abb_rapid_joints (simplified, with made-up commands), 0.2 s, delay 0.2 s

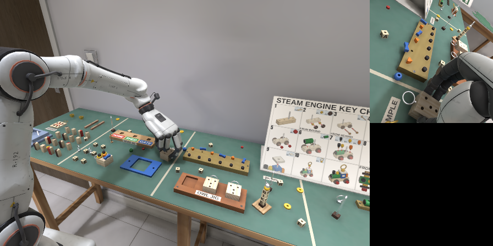R joints 11 15 101 -65 89 86, 543 -231 34, -1 -1 -100, -33 -95 2, 40, tips 21 35 176, 33 97 178, 9 97 178, -13 58 83, -30 58 75. Torso joints 364. Camera -124 -455 530, 87 19 -45, 23 -97 2
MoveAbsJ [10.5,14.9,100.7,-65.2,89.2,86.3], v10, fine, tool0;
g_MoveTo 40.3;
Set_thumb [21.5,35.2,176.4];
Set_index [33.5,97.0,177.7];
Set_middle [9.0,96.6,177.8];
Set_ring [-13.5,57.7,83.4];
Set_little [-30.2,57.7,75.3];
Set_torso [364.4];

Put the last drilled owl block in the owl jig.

MoveAbsJ [12.1,10.6,101.4,-66.2,90.0,81.5], v200, fine, tool0;
g_MoveTo 25.6;
Set_thumb [22.3,50.7,172.9];
Set_index [32.7,90.2,176.2];
Set_middle [8.7,89.7,175.5];
Set_ring [-14.6,59.2,80.7];
Set_little [-30.2,58.6,72.8];
